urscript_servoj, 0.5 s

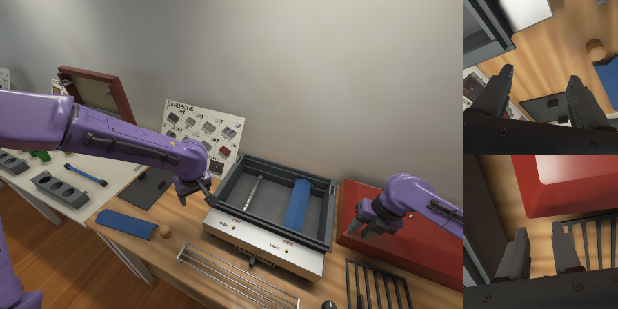R joints 85 65 88 102 -61 -94 -103, 506 -295 875, 3 12 -99, -22 -97 -12, 29. L joints 148 26 25 119 -51 -57 116, 477 218 941, 20 16 -97, -67 74 -2, 66. Torso joints 718. Base. Camera 133 18 1443, 74 17 -65, 22 -98 0
servoj([1.4816, 1.1390, 1.5339, 1.7843, -1.0603, -1.6394, -1.7919]) # right
rq_move(176) # right
servoj([2.5872, 0.4467, 0.4337, 2.0751, -0.8974, -1.0019, 2.0316]) # left
rq_move(77) # left
set_torso([0.718])
set_base([0.000, 0.000, 0.0000])

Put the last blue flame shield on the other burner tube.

servoj([1.4823, 1.1384, 1.5339, 1.7841, -1.0604, -1.6404, -1.7909]) # right
servoj([2.7852, 0.6277, 0.0425, 2.1661, -0.9956, -0.9895, 2.1439]) # left
set_base([0.000, 0.000, 0.0001])
